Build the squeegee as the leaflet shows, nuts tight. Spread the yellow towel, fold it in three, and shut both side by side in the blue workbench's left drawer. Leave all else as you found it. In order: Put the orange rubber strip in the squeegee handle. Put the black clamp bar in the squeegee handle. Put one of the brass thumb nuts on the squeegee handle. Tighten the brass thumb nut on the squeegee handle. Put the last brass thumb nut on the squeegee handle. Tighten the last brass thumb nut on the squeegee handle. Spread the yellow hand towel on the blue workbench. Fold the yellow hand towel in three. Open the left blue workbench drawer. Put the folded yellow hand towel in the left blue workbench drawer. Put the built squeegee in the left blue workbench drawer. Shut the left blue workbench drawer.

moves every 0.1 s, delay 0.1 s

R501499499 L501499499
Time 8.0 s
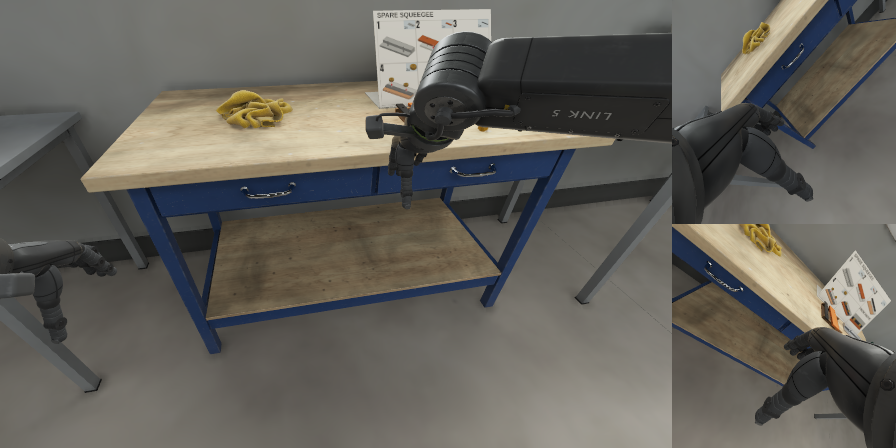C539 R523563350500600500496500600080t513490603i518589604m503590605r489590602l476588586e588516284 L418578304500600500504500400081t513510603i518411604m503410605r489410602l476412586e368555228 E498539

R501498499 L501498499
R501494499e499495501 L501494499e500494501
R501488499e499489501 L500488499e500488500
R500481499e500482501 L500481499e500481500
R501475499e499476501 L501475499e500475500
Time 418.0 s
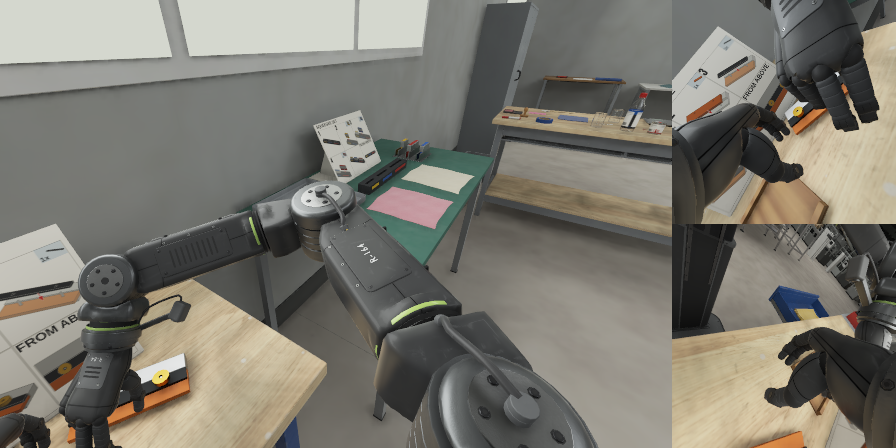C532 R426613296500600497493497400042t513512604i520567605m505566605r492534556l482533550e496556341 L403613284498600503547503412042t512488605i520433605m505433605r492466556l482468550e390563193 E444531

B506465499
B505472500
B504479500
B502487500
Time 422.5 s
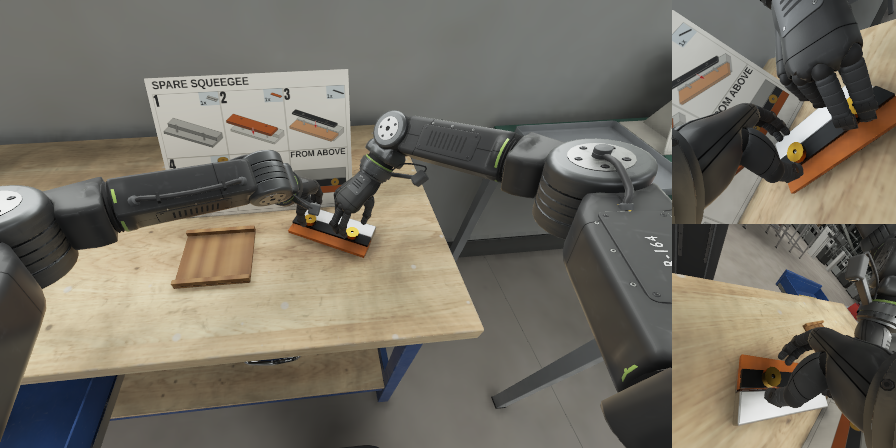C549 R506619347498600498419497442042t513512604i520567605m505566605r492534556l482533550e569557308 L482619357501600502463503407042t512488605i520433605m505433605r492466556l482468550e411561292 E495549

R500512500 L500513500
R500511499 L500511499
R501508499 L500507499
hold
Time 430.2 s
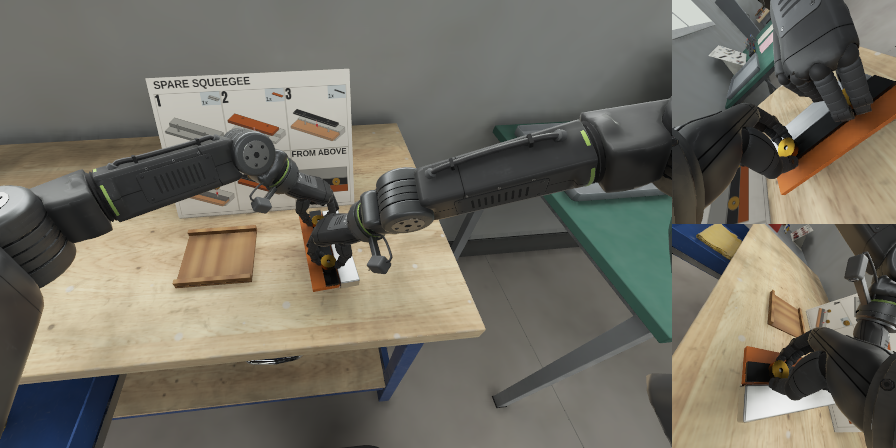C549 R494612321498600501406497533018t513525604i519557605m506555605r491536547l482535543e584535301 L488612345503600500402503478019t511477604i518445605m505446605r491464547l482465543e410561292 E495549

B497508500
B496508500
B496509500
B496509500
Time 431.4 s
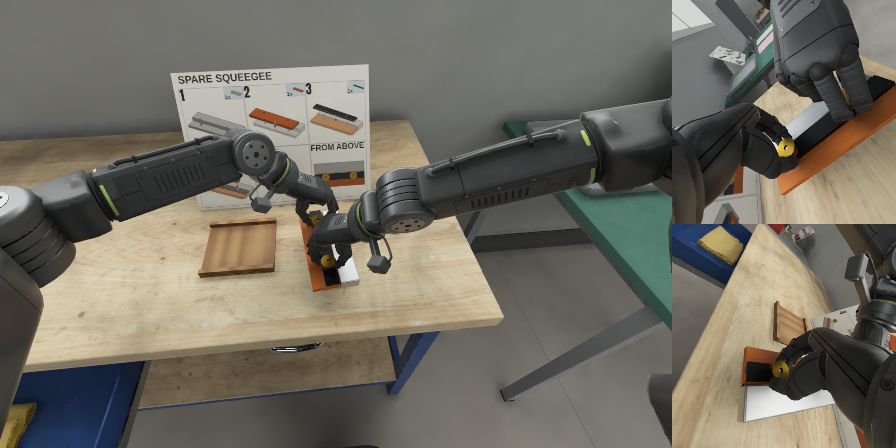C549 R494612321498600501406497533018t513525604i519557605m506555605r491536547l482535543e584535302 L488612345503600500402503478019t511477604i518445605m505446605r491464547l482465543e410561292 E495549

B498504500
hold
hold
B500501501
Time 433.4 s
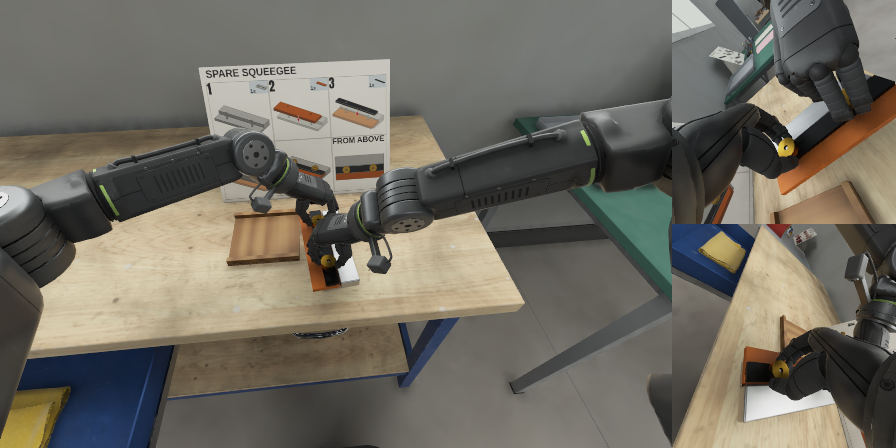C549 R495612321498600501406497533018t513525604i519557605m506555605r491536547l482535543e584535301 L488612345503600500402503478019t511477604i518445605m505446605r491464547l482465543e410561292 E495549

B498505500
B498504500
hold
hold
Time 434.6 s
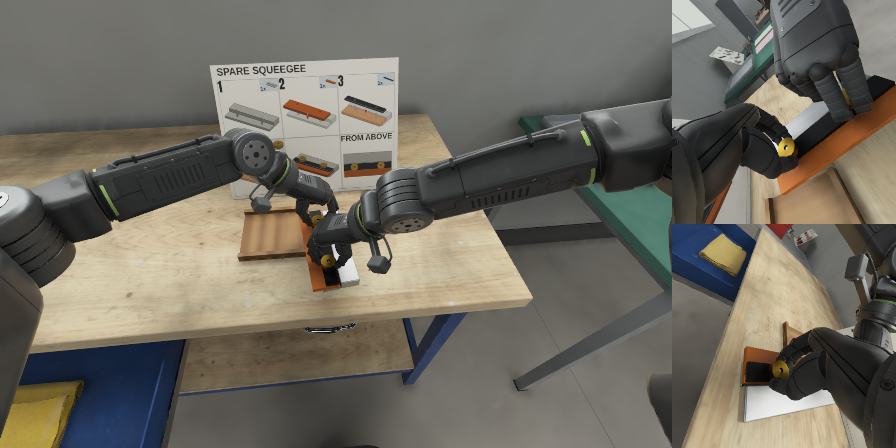C549 R495612321498600501406497533018t513525604i519557605m506555605r491536547l482535543e584535301 L488612345503600500402503478019t511477604i518445605m505446605r491464547l482465543e410561292 E495549

B496509500
Rt501530486m499491497 B496509500
B496509500
B496509500
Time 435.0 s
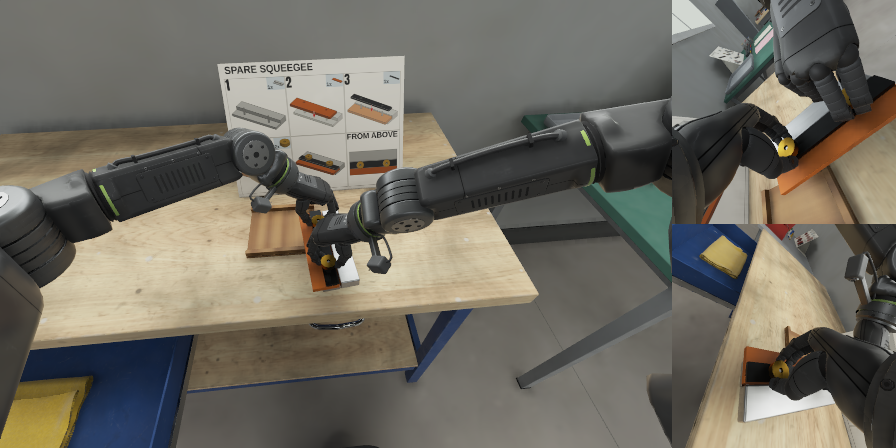C549 R494612321498600501406497533018t513526604i519557605m505555605r491536547l482535543e584535302 L488612345503600500402503478019t511477604i518445605m505446605r491464547l482465543e410561292 E495549

B496509500
B496509500
B496508500
Lt507471488i499517493m500514493 B497507500
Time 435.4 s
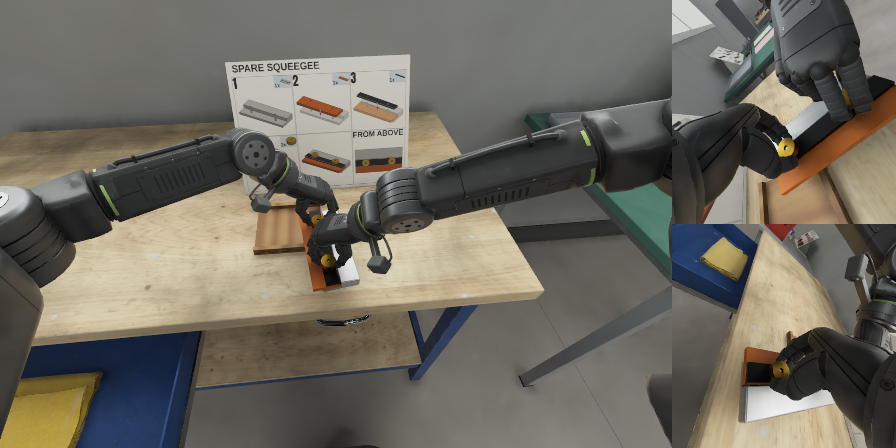C549 R494612321498600501406497533018t512526604i519557605m504555605r491536547l482535543e584535301 L488612345503600500402503478019t511477604i518445605m505446605r491464547l482465543e410561292 E495549

B498505500
B498504500
hold
B499501500
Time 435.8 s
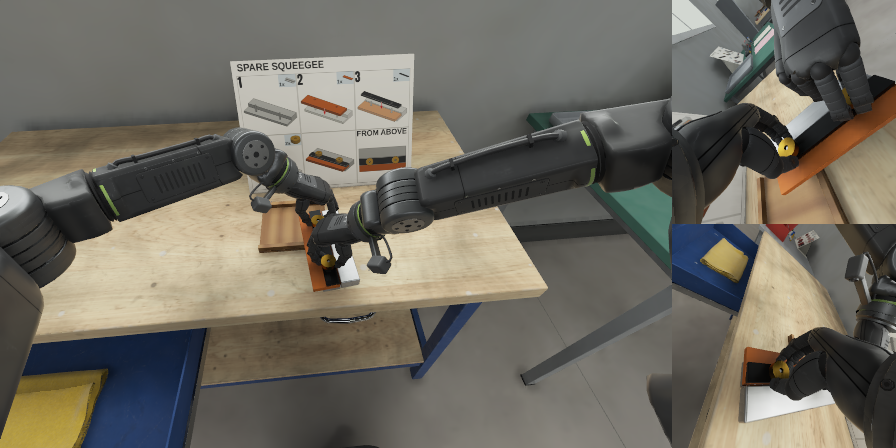C549 R495612321498600501406497533018t512526604i519557605m504555605r491536547l482535543e584535301 L488612345503600500402503478019t512477604i519445605m505446605r491464547l482465543e410561292 E495549

B500501500
B500502500
B499503500
B498504501
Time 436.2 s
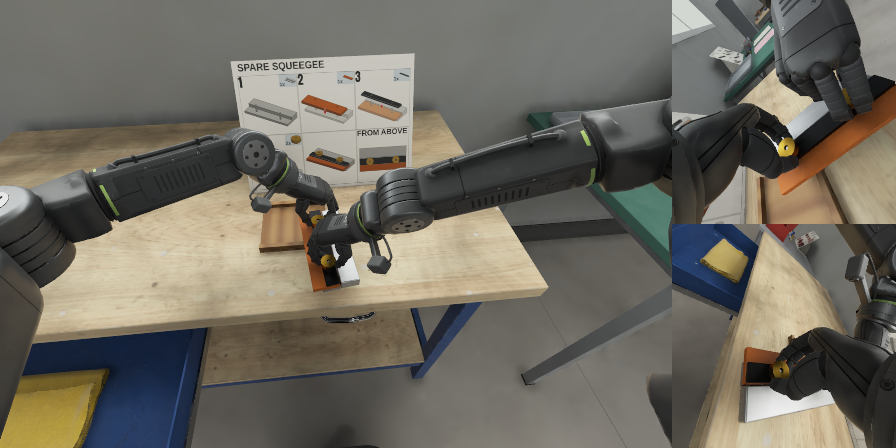C549 R494612321497600501406497533018t512526604i519557605m504555605r491536547l482535543e584535301 L488612345503600500402503478019t512477604i519445605m505446605r491464547l482465543e410561292 E495549

B497505501
B497507500
B497508500
B496508500
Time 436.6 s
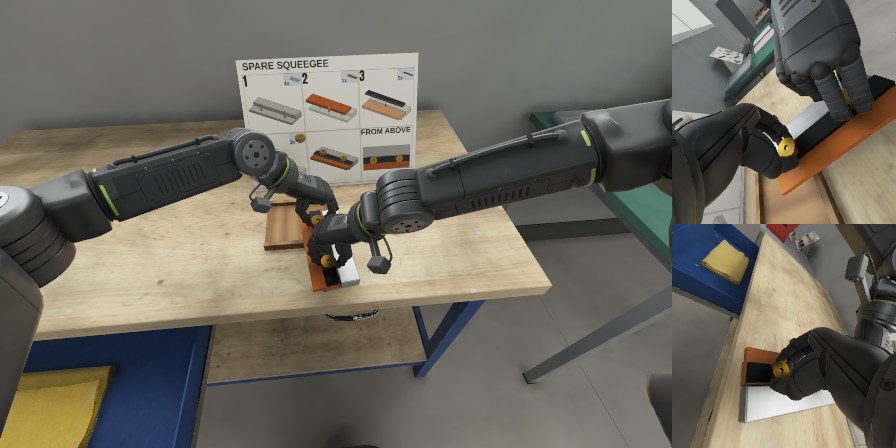C549 R494612321497600501406497533018t512526604i519557605m504555605r491536547l482535543e584535302 L488612345503600500402503478019t512477604i519445605m505446605r491464547l482465543e410561292 E495549

B496508500
B496509500
B496510500
B496510500
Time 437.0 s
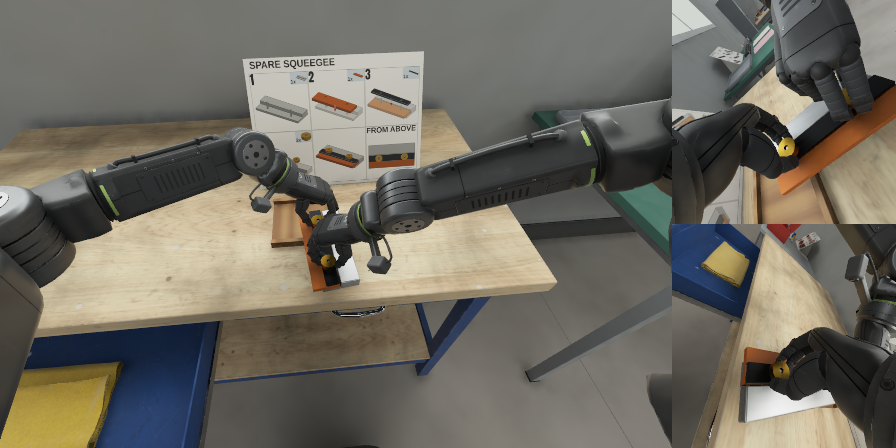C549 R494612321498600501406497533018t512526604i519557605m504555605r491536547l482535543e584535301 L488612345503600500402503478019t512477604i519445605m505446605r491464547l482465543e410561292 E495549

B496509500
B496509500
B496508500
B497507500
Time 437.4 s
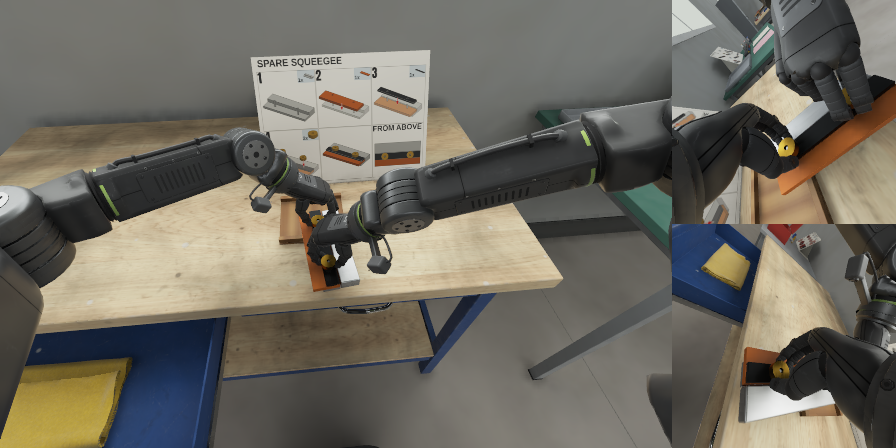C549 R495612321498600501406497533018t512526604i519557605m504555605r491536547l482535543e584535301 L488612345503600500402503478019t512477604i519445605m505446605r491464547l482465543e410561292 E495549

B497506500
B497505500
B498504500
hold
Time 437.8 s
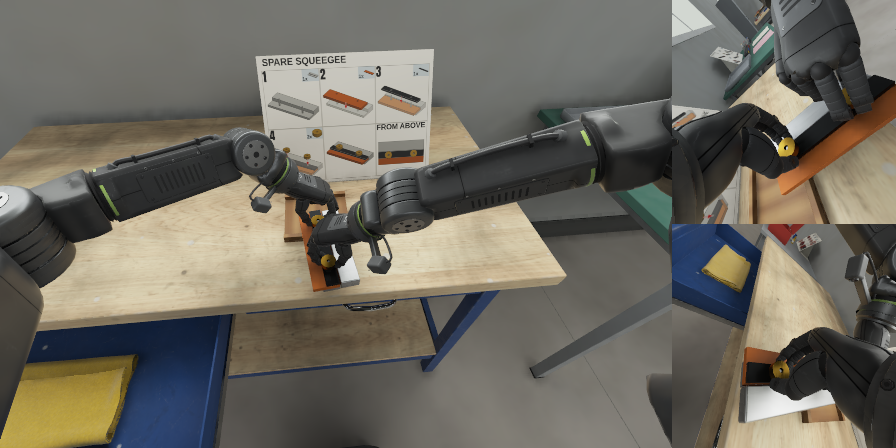C549 R495612321498600501406497533018t512526604i519557605m504555605r491536547l482535543e584535301 L488612345503600500402503478019t512477604i519445605m505446605r491464547l482465543e410561292 E495549

hold
B500501500
B499502500
B498503500
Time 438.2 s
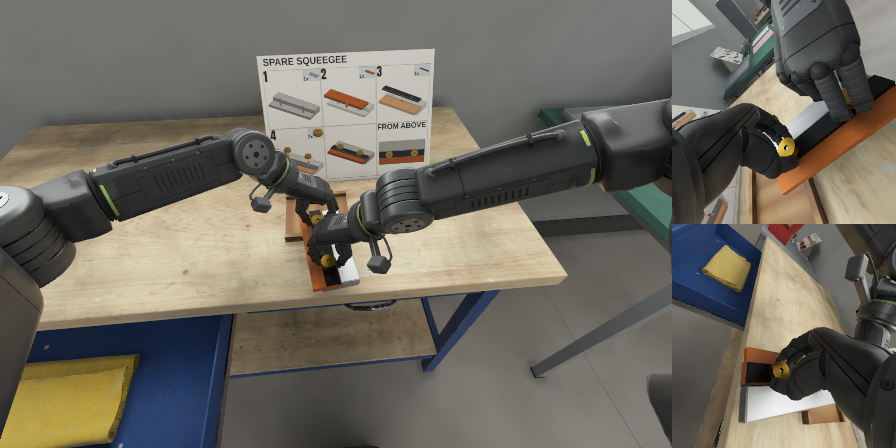C549 R494612321497600501406497533018t512526604i519557605m504555605r491536547l482535543e584535301 L488612345503600500402503478019t512477604i519445605m505446605r491464547l482465543e410561291 E495549

B498505500
B498506500
B497507500
B496508500
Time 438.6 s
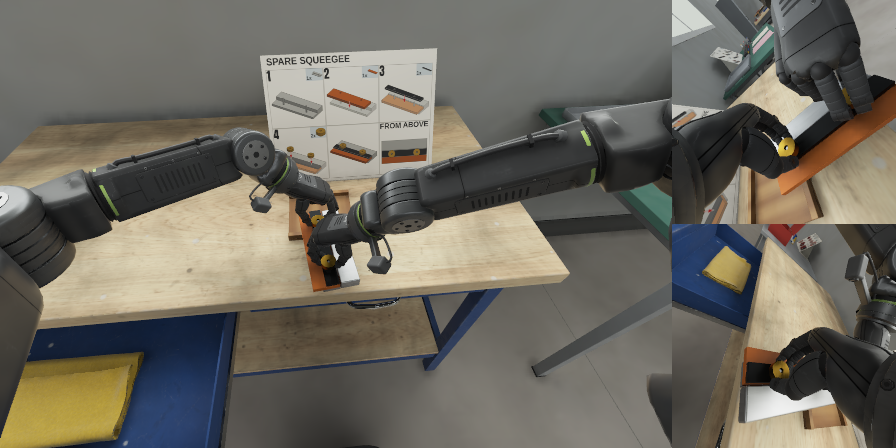C549 R494612321498600501406497533018t512526604i519557605m504555605r491536547l482535543e584535301 L488612345503600500402503478019t512477604i519445605m505446605r491464547l482465543e410561292 E495549

B496509500
B496509500
B496509500
B496509500
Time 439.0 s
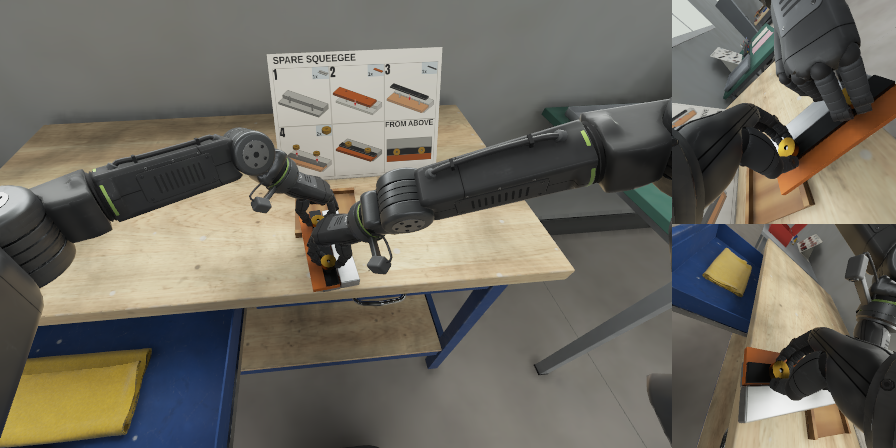C549 R494612321498600501406497533018t512526604i519557605m504555605r491536547l482535543e584535302 L488612345503600500402503478019t512477604i519445605m505446605r491464547l482465543e410561292 E495549

B496509501
B496509501
B496509500
B496508500
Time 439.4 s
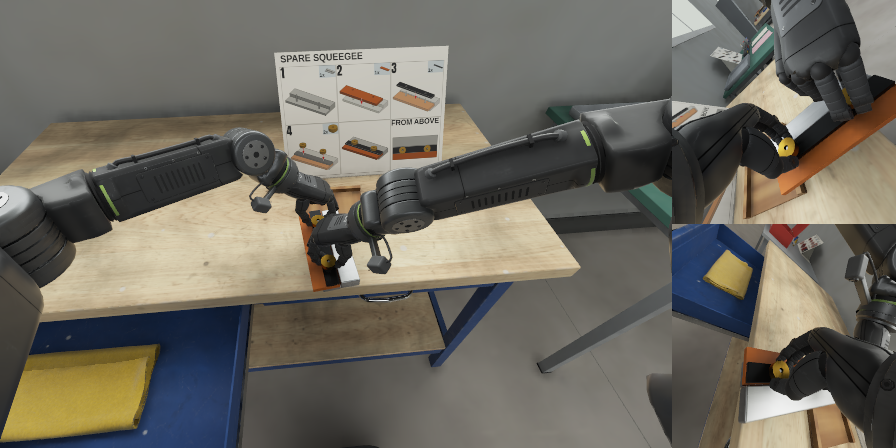C549 R494612321498600501406497533018t512526604i519557605m504555605r491536547l482535543e584535301 L488612345503600500402503478019t512477604i519445605m505446605r491464547l482465543e410561292 E495549

B497507500
B497506500
B498504500
B499503500
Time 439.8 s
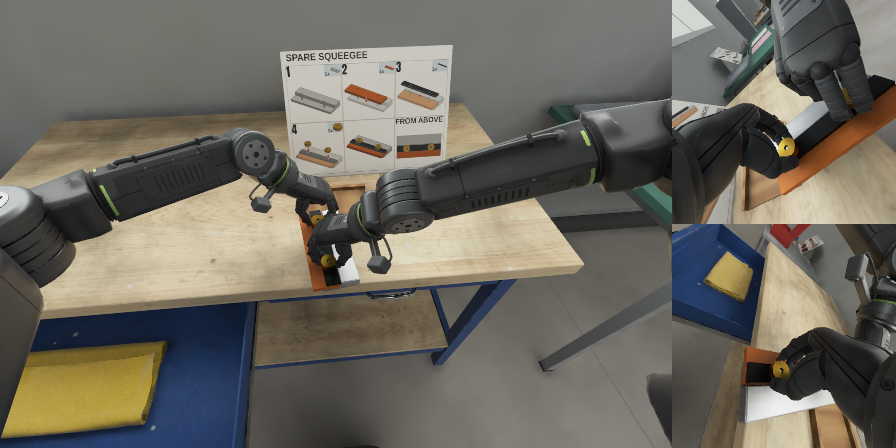C549 R495612321498600501406497533018t512526604i519557605m504555605r491536547l482535543e584535301 L488612345503600500402503478019t512477604i519445605m505446605r491464547l482465543e410561292 E495549

hold
hold
B499501500
B498503500
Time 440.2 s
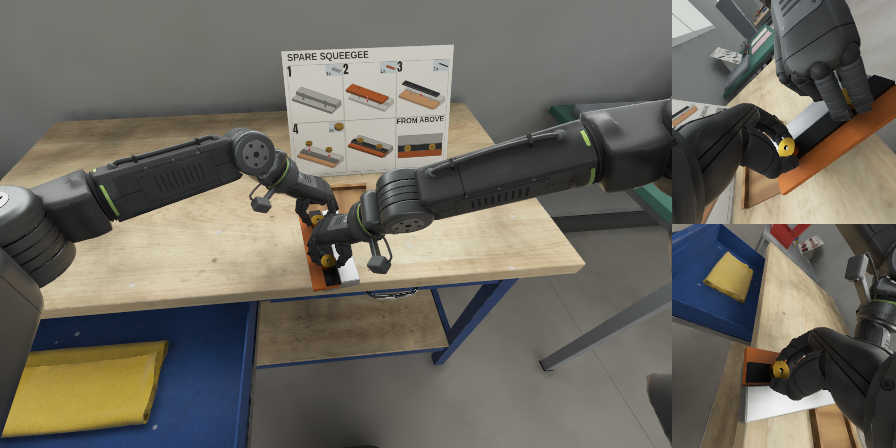C549 R494612321498600501406497533018t512526604i519557605m504555605r491536547l482535543e584535301 L488612345503600500402503478019t512477604i519445605m505446605r491464547l482465543e410561292 E495549

B498504500
B498505500
B497506500
B497507500
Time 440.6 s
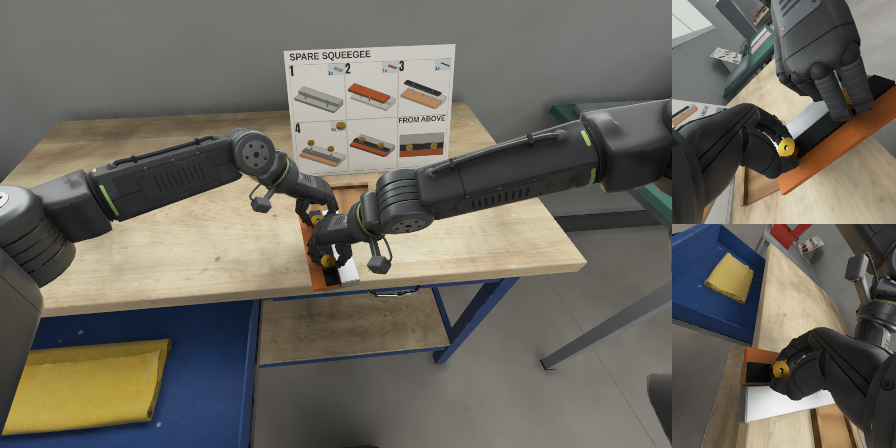C549 R494612321498600501406497533018t512526604i519557605m504555605r491536547l482535543e584535301 L488612345503600500402503478019t512477604i519445605m505446605r491464547l482465543e410561292 E495549

B497508500
B496509500
B495509500
B496510500
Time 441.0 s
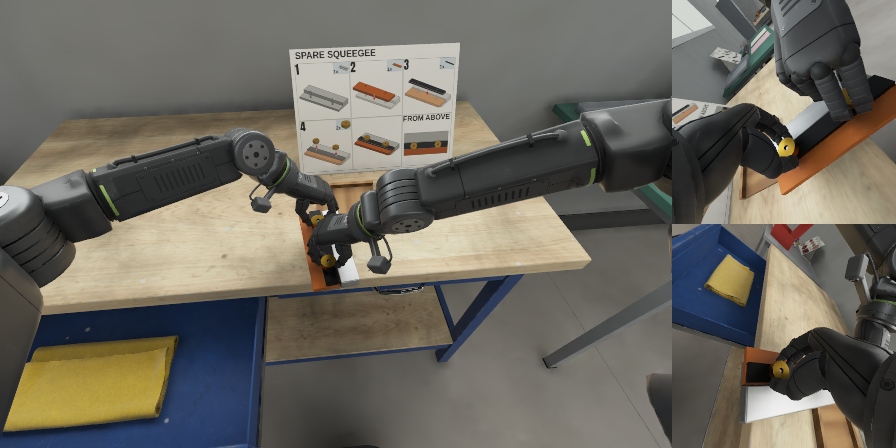C549 R494612321498600501406497533018t512526604i519557605m504555605r491536547l482535543e584535301 L488612345503600500402503478019t512477604i519445605m505446605r491464547l482465543e410561291 E495549

B496510500
B496509500
B496508500
B496508500
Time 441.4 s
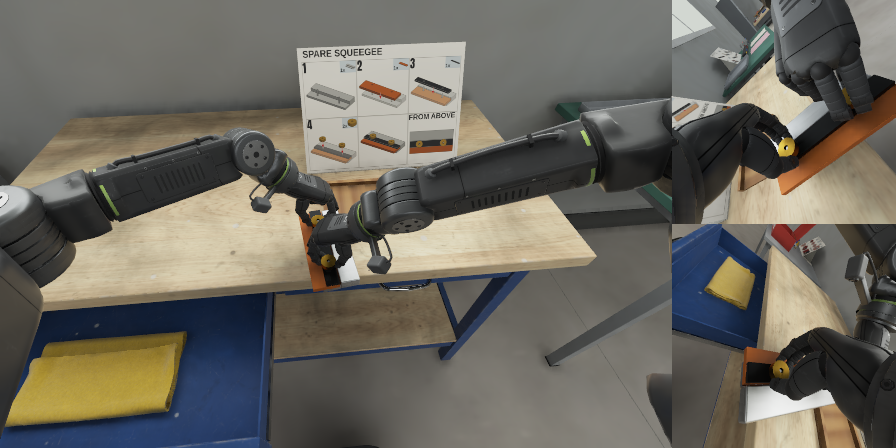C549 R495612321498600501406497533018t512526604i519557605m504555605r491536547l482535543e584535301 L488612345503600500402503478019t512477604i519445605m505446605r491464547l482465543e410561292 E495549

B496508500
B497507500
B498506500
B498504501
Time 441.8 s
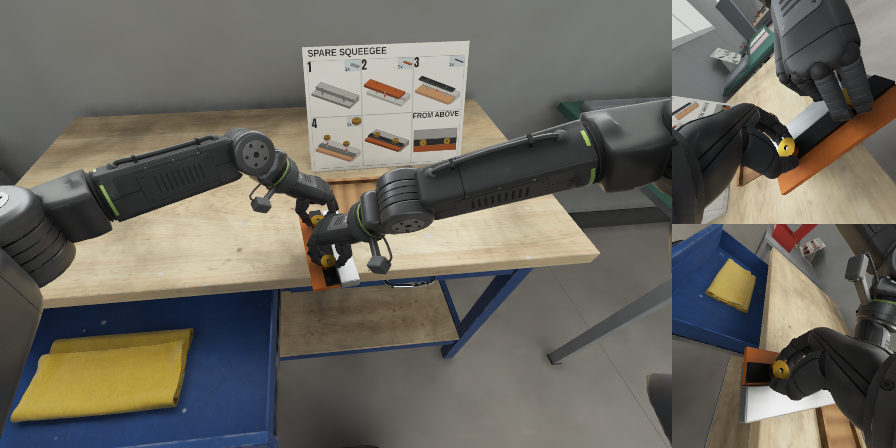C549 R494612321498600501406497533018t512526604i519557605m504555605r491536547l482535543e584535301 L488612345503600500402503478019t512477604i519445605m505446605r491464547l482465543e410561292 E495549

B499503500
hold
hold
B499501500
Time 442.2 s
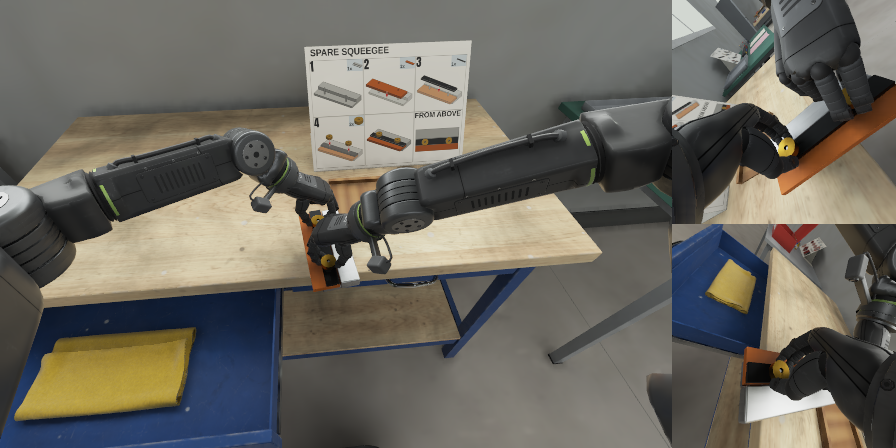C549 R494612321498600501406497533018t512526604i519557605m504555605r491536547l482535543e584535301 L488612345503600500402503478019t512477604i519445605m505446605r491464547l482465543e410561292 E495549

B498503500
B498504500
B498505501
B497507501
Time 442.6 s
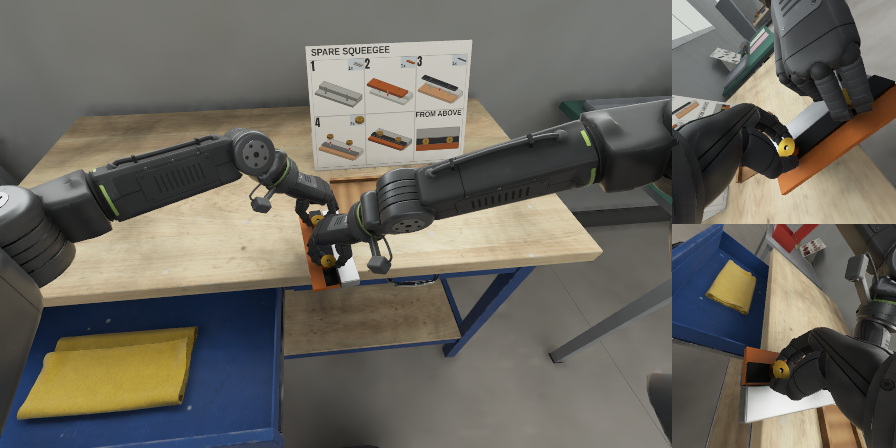C549 R494612321498600501406497533018t512526604i519557605m504555605r491536547l482535543e584535301 L488612345503600500402503478019t512477604i519445605m505446605r491464547l482465543e410561292 E495549

B496508500
B496508500
B496509500
B496509500
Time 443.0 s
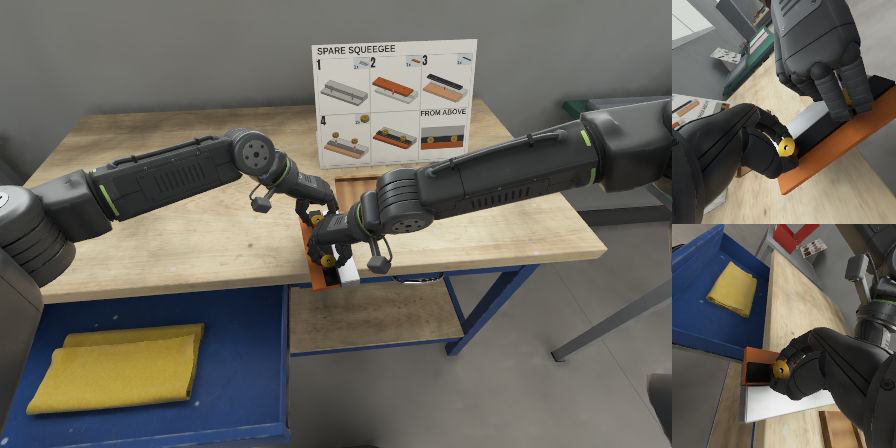C549 R494612321498600501406497533018t512526604i519557605m504555605r491536547l482535543e584535301 L488612345503600500402503478019t512477604i519445605m505446605r491464547l482465543e410561292 E495549

B496510500
B496510500
B496509500
B496508500
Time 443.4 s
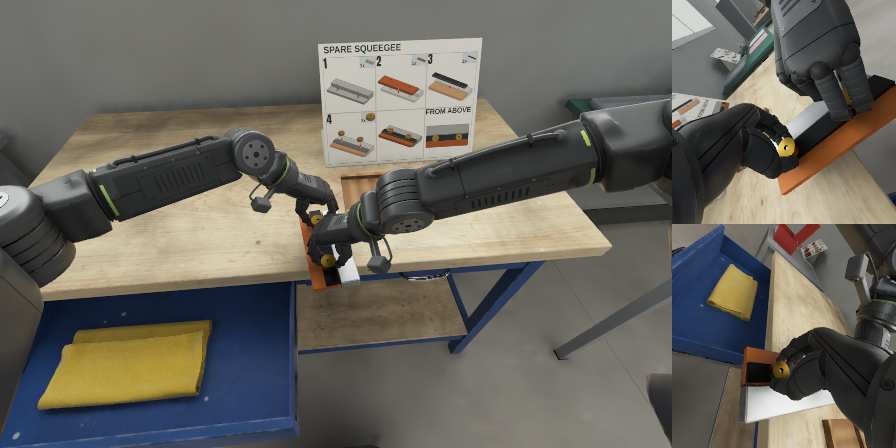C549 R495612321498600501406497533018t512526604i519557605m504555605r491536547l482535543e584535301 L488612345503600500402503478019t512477604i519445605m505446605r491464547l482465543e410561292 E495549

B496508500
B497507500
B497506500
B498505500
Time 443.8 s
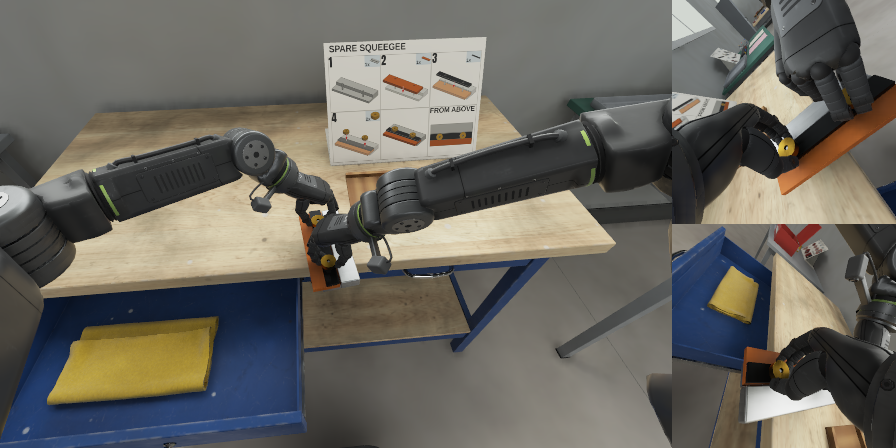C549 R495612321498600501406497533018t512526604i519557605m504555605r491536547l482535543e584535302 L488612346503600500402503478019t512477604i519445605m505446605r491464547l482465543e410561292 E495549

B498504500
hold
hold
B500501500
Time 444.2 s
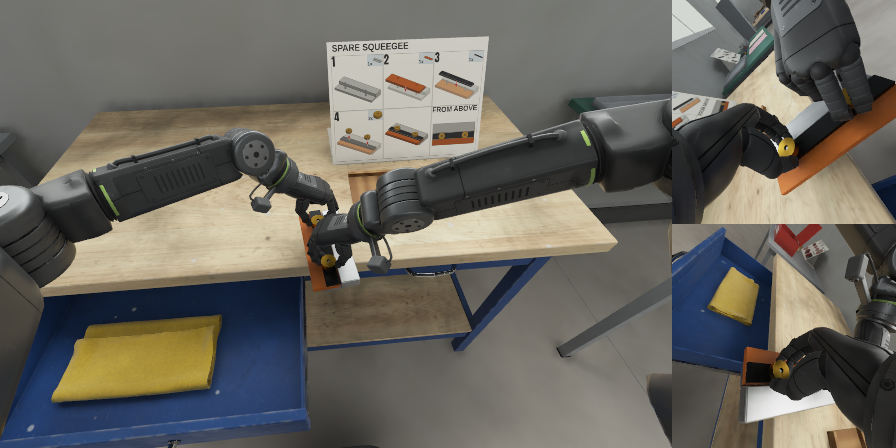C549 R495612321498600501406497533018t512526604i519557605m504555605r491536547l482535543e584535301 L488612346503600500402503478019t512477604i519445605m505446605r491464547l482465543e410561292 E495549

B499502500
B499504500
B498505500
B497506500
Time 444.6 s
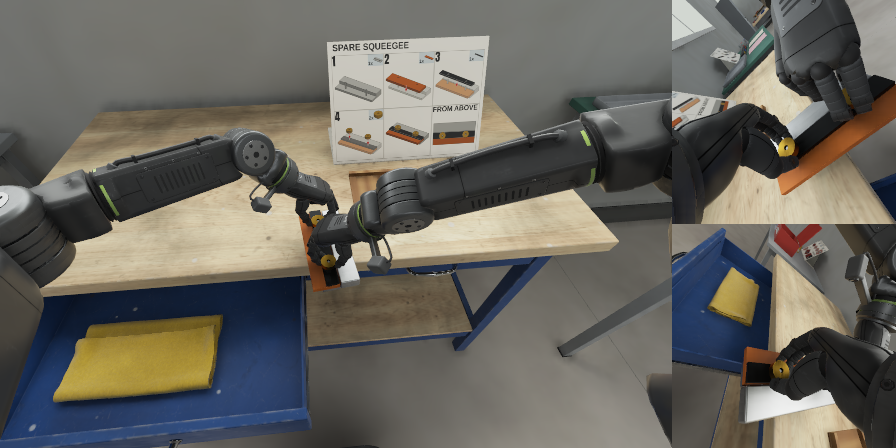C549 R494612321497600501406497533018t512526604i519557605m504555605r491536547l482535543e584535301 L488612345503600500402503478019t512477604i519445605m505446605r491464547l482465543e410561292 E495549

B496507500
B496508500
B496509500
B496509500
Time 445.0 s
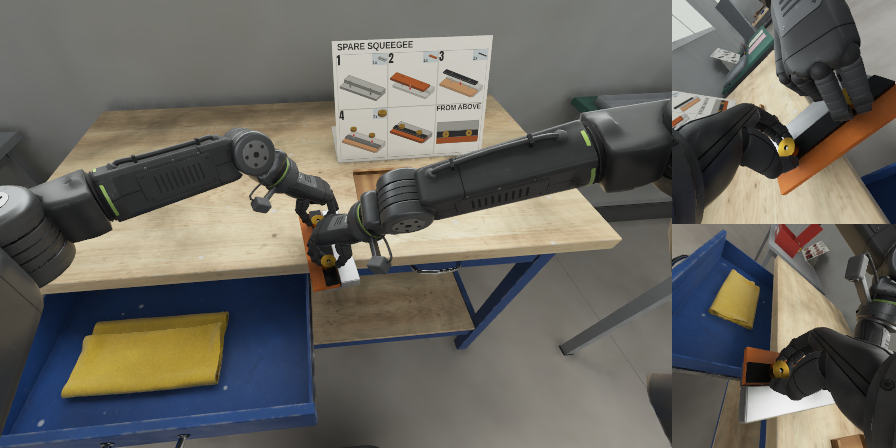C549 R494612321498600501406497533018t512526604i519557605m504555605r491536547l482535543e584535302 L488612345503600500402503478019t512477604i519445605m505446605r491464547l482465543e410561292 E495549

B496510500
B496510501
B496509500
B496508500
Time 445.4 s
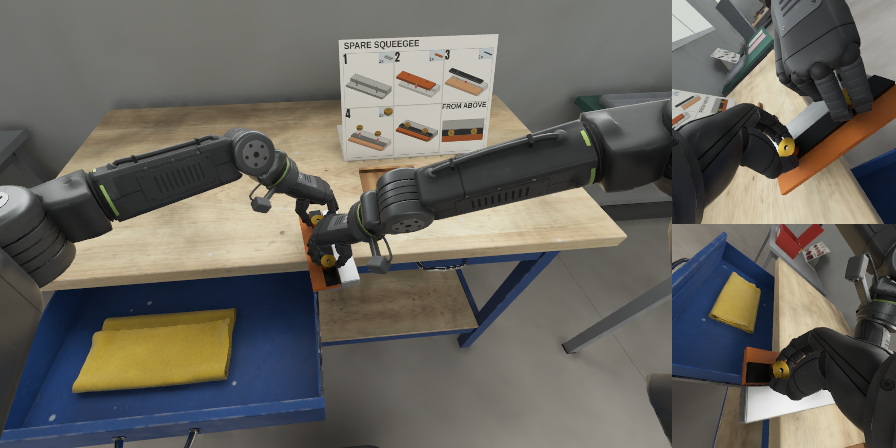C549 R494612321498600501406497533018t512526604i519557605m504555605r491536547l482535543e584535301 L488612345503600500402503478019t512477604i519445605m505446605r491464547l482465543e411561292 E495549

B496508500
B497508500
B497507500
B498505500
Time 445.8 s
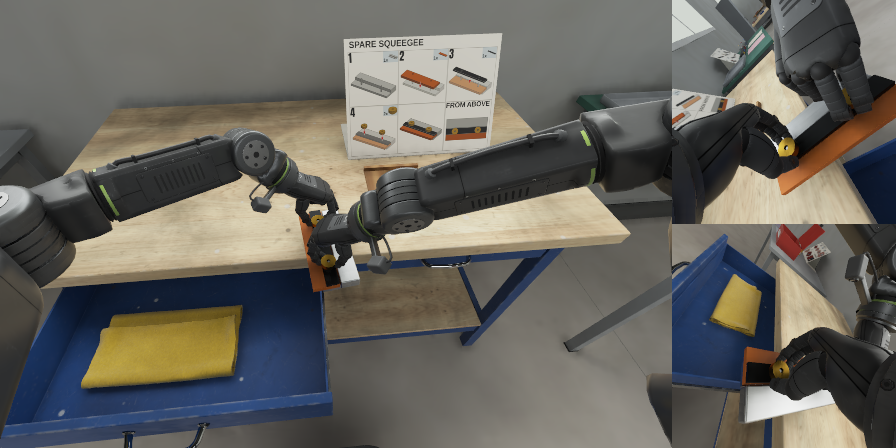C549 R494612321498600501406497533018t512526604i519557605m504555605r491536547l482535543e584535302 L488612346503600500402503478019t512477604i519445605m505446605r491464547l482465543e410561292 E495549

B498504500
hold
hold
B499502500
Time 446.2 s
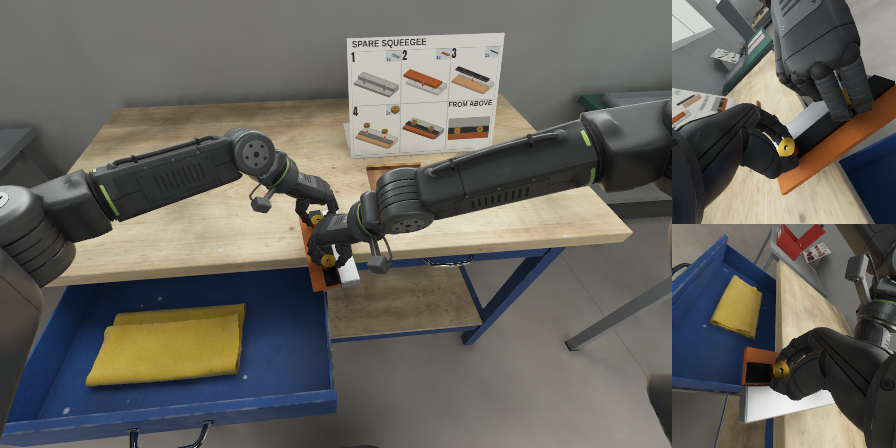C549 R495612321498600501406497533018t512526604i519557605m504555605r491536547l482535543e584535301 L488612346503600500402503478019t512477604i519445605m505446605r491464547l482465543e410561292 E495549

B498505500
B497508500
B495511500
B494513500
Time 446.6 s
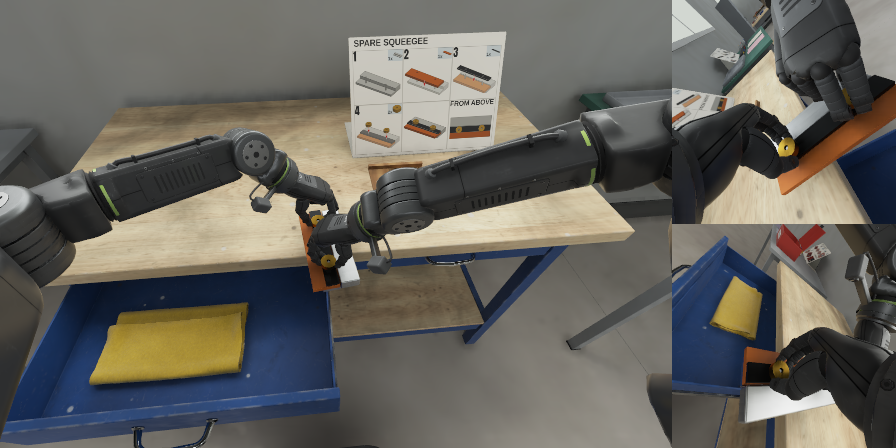C549 R494612321497600501406497533018t512526604i519557605m504555605r491536547l482535543e584535301 L488612345503600500402503478019t512477604i519445605m505446605r491464547l482465543e410561292 E495549

B494514501
B494513501
B494512500
B495510500
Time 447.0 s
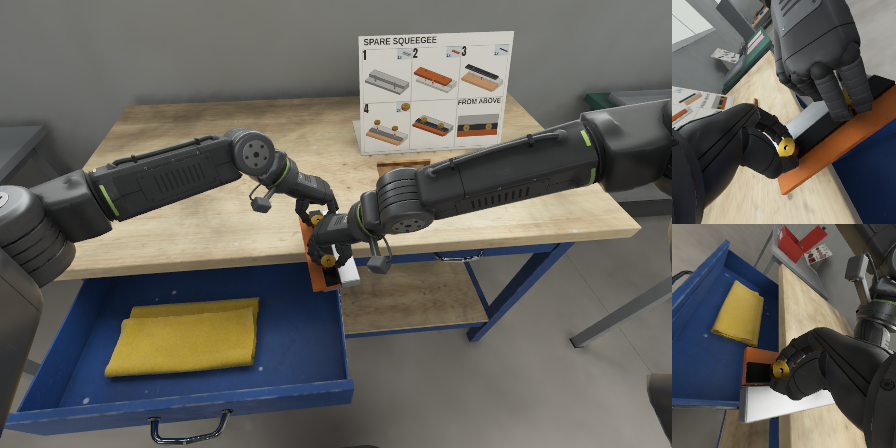C549 R495612321498600501406497533018t512526604i519557605m504555605r491536547l482535543e584535301 L488612345503600500402503478019t512477604i519445605m505446605r491464547l482465543e410561292 E495549

B497508500
hold
hold
L502499498500500500500
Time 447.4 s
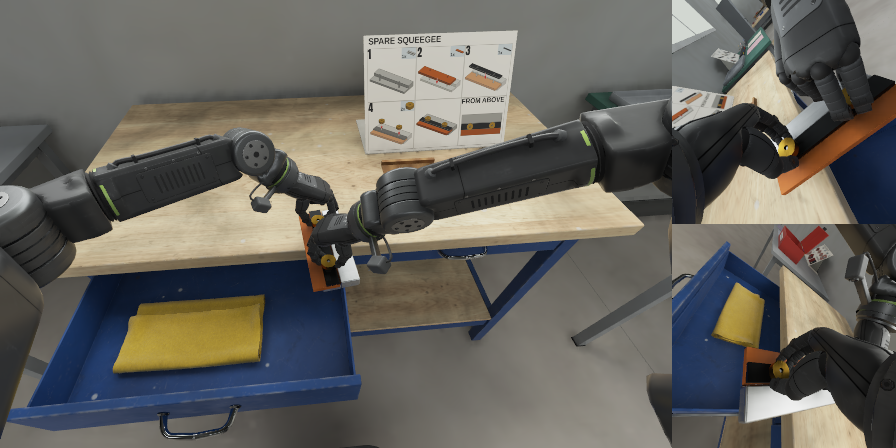C549 R495612321498600501406497533018t512526604i519557605m504555605r491536547l482535543e584535302 L488612346503600500402503478019t512477604i519445605m505446605r491464547l482465543e411561292 E495549

hold
hold
hold
hold
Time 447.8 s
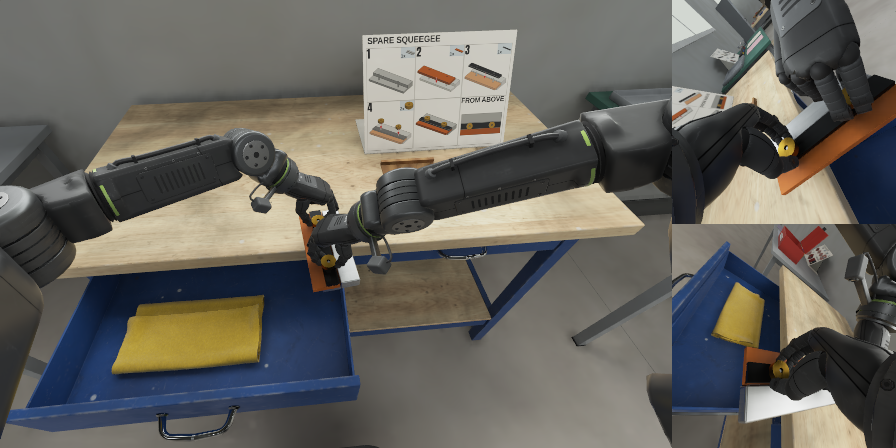C549 R494612321498600501406497533018t512526604i519557605m504555605r491536547l482535543e584535301 L488612345503600500402503478019t512477604i519445605m505446605r491464547l482465543e410561292 E495549

hold
hold
R492499490500501500500 L493499488500501500500
R483500479500502500500 L485499478
R475501470500503500500 L478501469500502500500
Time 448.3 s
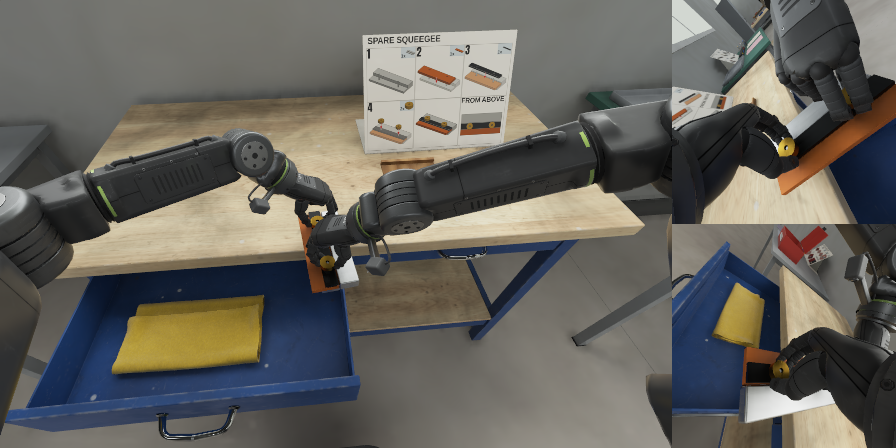C549 R493612319497600501406497534018t512526604i519557605m504555605r491536547l482535543e583536301 L487612344503600501402503479019t512477604i519445605m505446605r491464547l482465543e409561291 E495549

R472503466 L475503464500502500500
R473507464500503500500 L476508463500503500500
R476513464500503500500 L480513462500503500500
R480522465500504500500 L484522463500503500500
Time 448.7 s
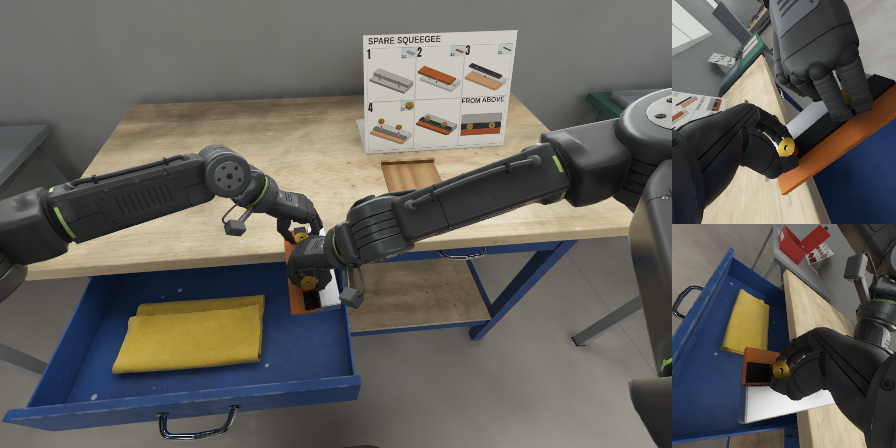C549 R485614309498600501407498536018t512526604i519557605m504555605r491536547l482535543e579541305 L480614334503600501402503482019t512477604i519445605m505446605r491464547l482465543e400562285 E495549

R483530467 L487530466499503500500e483511483
R488538474501503500500 L490538473e490515487
R492544482 L493544481499502500500e497518492
R496549490 L496549488e502524494
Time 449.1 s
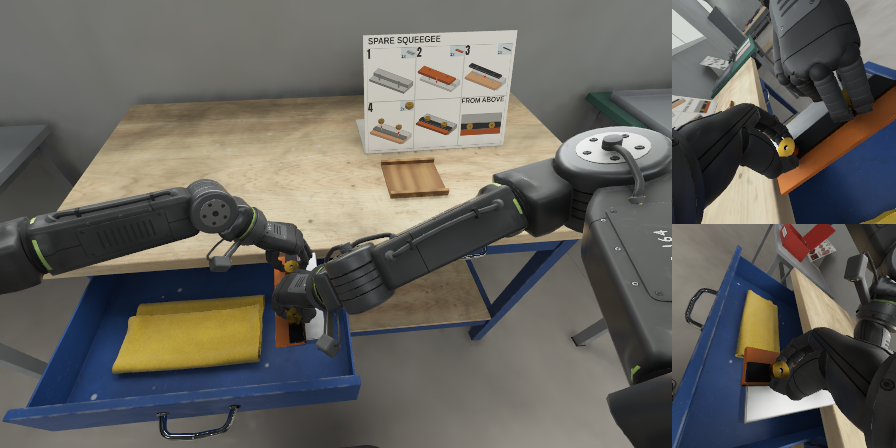C549 R480624299498600501408498540018t512526604i519557605m504555605r491536547l482535543e572553308 L475624324503600501401503485019t512477604i519445605m505446605r491464547l482465543e393565279 E495549

R499553494500500500500 L498552492e506525497
R500554496 L500553495e510527499
R501553498 L500553496e512527499
R501549499 L501549497e513526499
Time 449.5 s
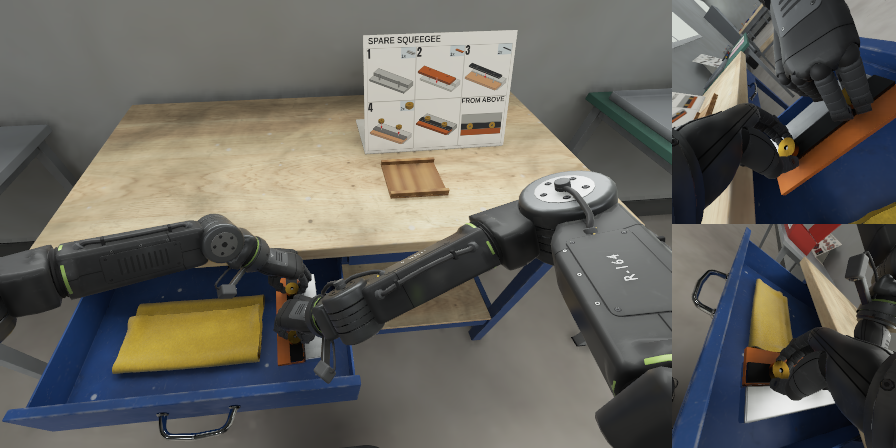C549 R479641297498600501408498540018t512526604i519557605m504555605r491536547l482535543e569567307 L474641322503600500401503485019t512477604i519445605m505447605r491464547l482465543e395573278 E495549

R501545499 L500545497e513524499
R501537499 L501537498e512520499
R501529499 L500529498e510517499
R501522499 L501521498e508513500
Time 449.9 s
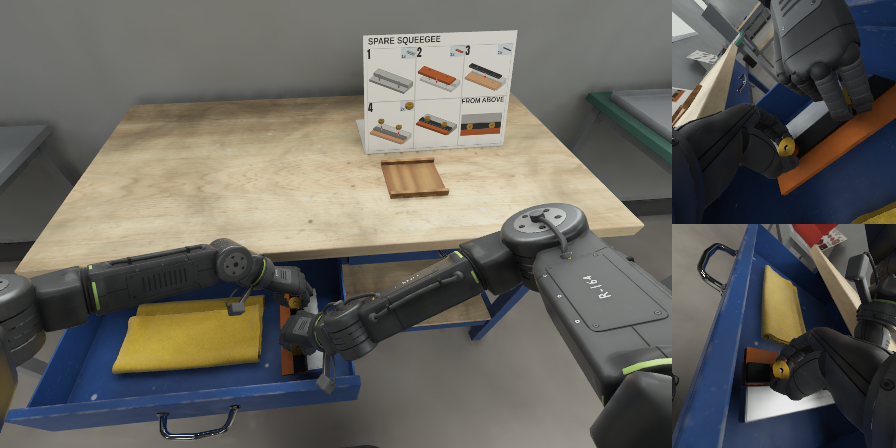C549 R479656297498600501408498540018t512526604i519557605m504555605r491536547l482535543e567578304 L474656322503600500401503485019t512477604i519445605m505447605r491464547l482465543e399581277 E495549

R501516500 L500516498e506510500
R501511500 L500511498e505507500
R501507500 L501507498e504505500
Le503503500
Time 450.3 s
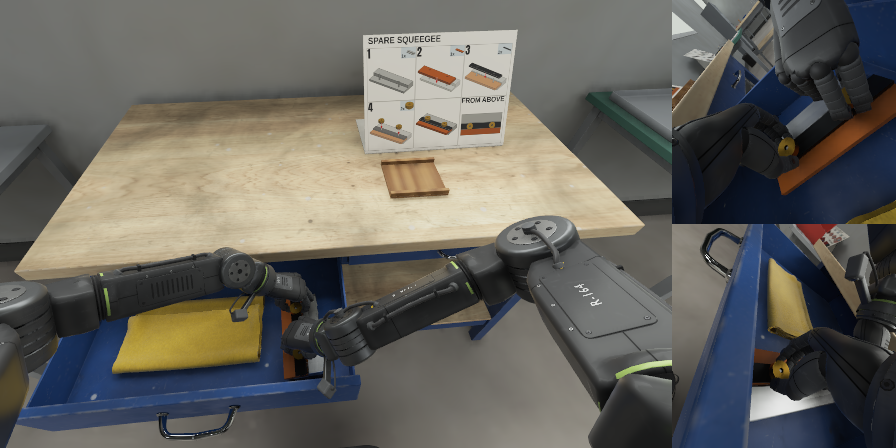C549 R479661297498600501408498540018t512526604i519557605m504555605r491536547l482535543e567582302 L474661322503600500401503485019t512477604i519445605m505447605r491464547l482465543e401584277 E495549

hold
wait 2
R501501500t501516495i499491498m501495499 L501501498t503484496i500508497m499507497
Rt500501500i500499500m500499500 Lt500499500i500500501m500500501
Rt500499500i500501500m500501500 Lt500501500i500499500m500499500
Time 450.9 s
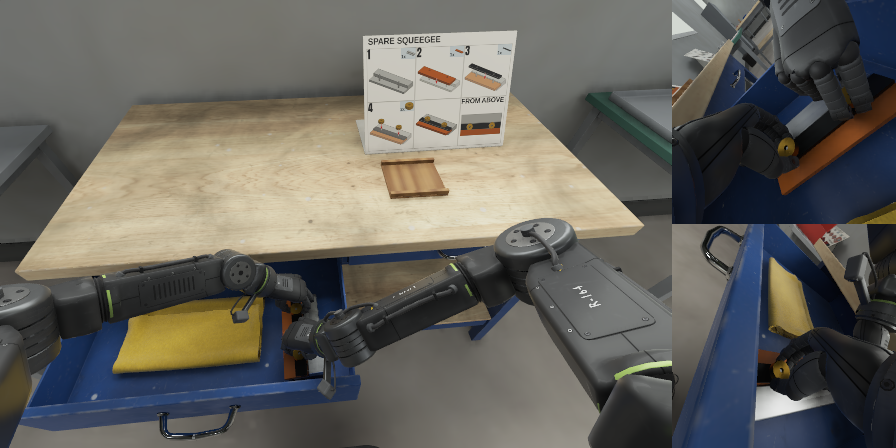C549 R479662297498600501408497540019t512525604i519558605m505556605r491536547l482535543e567583302 L474662322503600501401503485019t512478604i520445605m504447605r491464547l482465543e401585277 E495549

Rt500499500i500502500m500502500 Lt500501500i499498500m501498500
Rt500499500i500502500m500503500 Lt501501499i500498499m500498499
Rt500498500i500503500m500503500 Lt501502500i500497500m500497500
Rt500489500i500508500m500510501r500499503l500498502 Lt501508499i500491500m500491500r500500502l500501503
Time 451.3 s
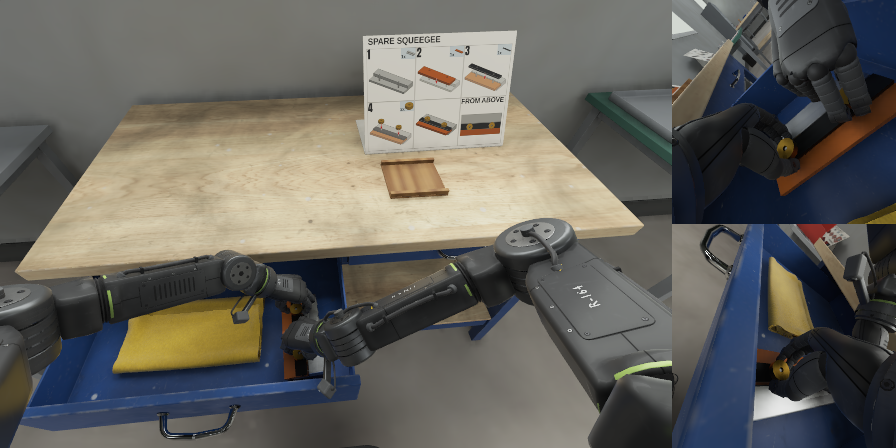C549 R479662298498600501408497540023t512523605i520560605m505557605r491536547l482535543e567583302 L474663322503600500401503485024t512481604i519443605m505444605r491464547l482465543e401585277 E495549

Rm500513501l500499502 Lt501509500m500490500r500501503
Rt500492500i500504500m501513501r500498506l501498505 Lt500506500i500494500m500493500r500502506l501502505
Ri500499500m501510500l501499503 Lt500501500l500500503
Ri500499500m501507500r500500503l500500502 Li501499500r500500503l500500502
